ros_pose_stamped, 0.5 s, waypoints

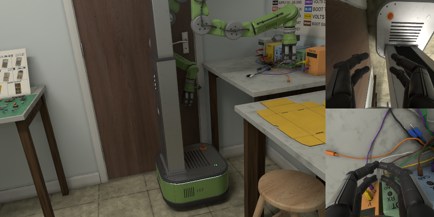R 538 -277 923, 1 0 -100, 32 95 0, 0, tips 20 -7 145, 18 4 142, -18 8 145, -18 -13 146. L 55 192 600, -25 0 -97, 0 -100 0, 50, tips 18 33 146, 18 -33 146, -18 -33 146, -18 33 146. Base. Camera -407 -1714 1305, 14 93 -35, 98 -19 -10
right_pose: {position: {x: 0.5384, y: -0.2768, z: 0.9232}, orientation: {x: 0.163, y: 0.987, z: 0.000, w: 0.004}}
right_gripper: {position: 0.0000}
right_thumb: {thumb_x: 0.0203, thumb_y: -0.0073, thumb_z: 0.1452}
right_index: {index_x: 0.0184, index_y: 0.0041, index_z: 0.1423}
right_middle: {middle_x: -0.0184, middle_y: 0.0082, middle_z: 0.1447}
right_ring: {ring_x: -0.0184, ring_y: -0.0125, ring_z: 0.1464}
left_pose: {position: {x: 0.0554, y: 0.1919, z: 0.5999}, orientation: {x: -0.992, y: -0.001, z: 0.125, w: 0.000}}
left_gripper: {position: 0.0500}
left_thumb: {thumb_x: 0.0184, thumb_y: 0.0331, thumb_z: 0.1464}
left_index: {index_x: 0.0184, index_y: -0.0329, index_z: 0.1464}
left_middle: {middle_x: -0.0184, middle_y: -0.0329, middle_z: 0.1464}
left_ring: {ring_x: -0.0184, ring_y: 0.0329, ring_z: 0.1464}
base: {forward: 0.0000, left: 0.0000, turn_left: 0.000}

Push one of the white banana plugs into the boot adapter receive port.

right_pose: {position: {x: 0.4921, y: -0.2877, z: 0.9030}, orientation: {x: 0.566, y: 0.824, z: 0.002, w: 0.001}}
right_thumb: {thumb_x: 0.0183, thumb_y: 0.0177, thumb_z: 0.1292}
right_index: {index_x: 0.0184, index_y: -0.0269, index_z: 0.1213}
right_middle: {middle_x: -0.0184, middle_y: -0.0279, middle_z: 0.1197}
right_ring: {ring_x: -0.0184, ring_y: 0.0295, ring_z: 0.1184}
left_pose: {position: {x: 0.0560, y: 0.1918, z: 0.5999}, orientation: {x: -0.992, y: -0.001, z: 0.125, w: 0.000}}
left_gripper: {position: 0.0504}
left_thumb: {thumb_x: 0.0184, thumb_y: 0.0329, thumb_z: 0.1463}
left_index: {index_x: 0.0184, index_y: -0.0326, index_z: 0.1470}
left_middle: {middle_x: -0.0184, middle_y: -0.0326, middle_z: 0.1470}
left_ring: {ring_x: -0.0184, ring_y: 0.0326, ring_z: 0.1470}
base: {forward: 0.0002, left: 0.0000, turn_left: 0.000}
